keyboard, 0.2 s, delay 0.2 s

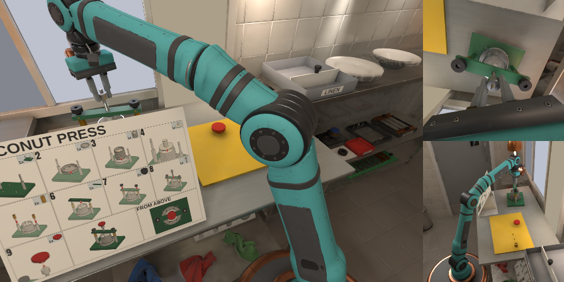R -327 324 600, 0 100 0, -70 0 -72, 25. Base. Camera 533, 1 64 77, 100 -1 0

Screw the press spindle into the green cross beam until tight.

> e7 x11
